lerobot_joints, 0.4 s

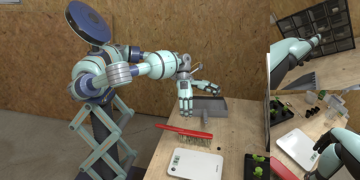R joints 124 23 -116 88 -88 104 -48, 588 -191 1104, 6 1 -100, 23 -97 0, 59, tips 15 10 125, 21 84 126, 4 84 125, -12 85 122. L joints 78 25 -76 104 20 -83 93, 658 27 1028, 45 -19 -87, -88 -26 -40, 0, tips 65 -96 80, 23 -80 105, 5 -84 111, -13 -78 106. Torso joints 373. Camera 763 -1184 1808, -34 79 -51, 93 35 -8
{"right_j1.pos": 124.1, "right_j2.pos": 23.0, "right_j3.pos": -116.1, "right_j4.pos": 87.8, "right_j5.pos": -88.4, "right_j6.pos": 103.7, "right_j7.pos": -48.2, "right_grip.pos": 62, "right_thumb_x.pos": 15.1, "right_thumb_y.pos": 9.5, "right_thumb_z.pos": 124.6, "right_index_x.pos": 21.0, "right_index_y.pos": 84.2, "right_index_z.pos": 125.6, "right_middle_x.pos": 4.1, "right_middle_y.pos": 83.9, "right_middle_z.pos": 125.3, "right_ring_x.pos": -12.4, "right_ring_y.pos": 84.7, "right_ring_z.pos": 121.7, "left_j1.pos": 78.2, "left_j2.pos": 24.8, "left_j3.pos": -76.2, "left_j4.pos": 103.6, "left_j5.pos": 20.1, "left_j6.pos": -83.5, "left_j7.pos": 92.9, "left_grip.pos": 0, "left_thumb_x.pos": 64.6, "left_thumb_y.pos": -95.8, "left_thumb_z.pos": 79.7, "left_index_x.pos": 23.3, "left_index_y.pos": -80.1, "left_index_z.pos": 104.7, "left_middle_x.pos": 4.9, "left_middle_y.pos": -84.2, "left_middle_z.pos": 110.8, "left_ring_x.pos": -13.4, "left_ring_y.pos": -78.2, "left_ring_z.pos": 106.1, "t1.pos": 372.7}

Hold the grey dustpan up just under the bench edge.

{"right_j1.pos": 117.8, "right_j2.pos": 17.8, "right_j3.pos": -117.3, "right_j4.pos": 82.1, "right_j5.pos": -85.4, "right_j6.pos": 105.5, "right_j7.pos": -34.9, "right_grip.pos": 62, "right_thumb_x.pos": 15.2, "right_thumb_y.pos": 9.8, "right_thumb_z.pos": 124.6, "right_index_x.pos": 20.9, "right_index_y.pos": 84.7, "right_index_z.pos": 125.6, "right_middle_x.pos": 4.1, "right_middle_y.pos": 83.7, "right_middle_z.pos": 125.3, "right_ring_x.pos": -12.4, "right_ring_y.pos": 84.6, "right_ring_z.pos": 121.7, "left_j1.pos": 77.0, "left_j2.pos": 23.3, "left_j3.pos": -78.9, "left_j4.pos": 105.8, "left_j5.pos": 14.0, "left_j6.pos": -87.0, "left_j7.pos": 98.5, "left_grip.pos": 0, "left_thumb_x.pos": 64.6, "left_thumb_y.pos": -95.8, "left_thumb_z.pos": 79.7, "left_index_x.pos": 23.4, "left_index_y.pos": -80.0, "left_index_z.pos": 104.7, "left_middle_x.pos": 4.9, "left_middle_y.pos": -84.3, "left_middle_z.pos": 110.8, "left_ring_x.pos": -13.2, "left_ring_y.pos": -79.0, "left_ring_z.pos": 106.8, "t1.pos": 372.0}
